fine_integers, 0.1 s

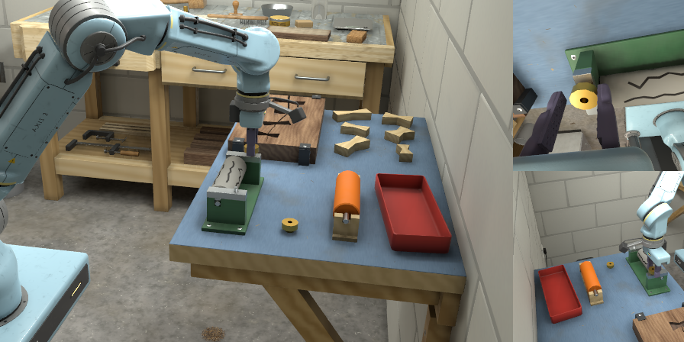R 514 277 89, 0 1 -100, 4 -100 -1, 38. Camera 684 -867 571, -12 90 -42, 99 15 3
51435,27750,8949,-31341,-654,64,3803

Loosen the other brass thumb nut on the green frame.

51356,27689,8949,-31347,28,61,3803
